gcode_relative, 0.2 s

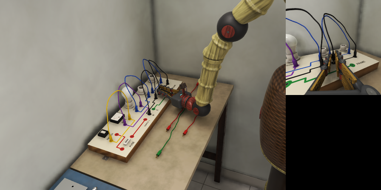R 712 -122 66, 92 -38 -8, -38 -93 0, 12. Base. Camera 145 1004 878, 43 -71 -55, -88 -46 -9

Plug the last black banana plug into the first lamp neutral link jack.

G91 G1 X-1.2 Y0.3 Z-2.5 A0.0 B0.0 C0.0 S0.0
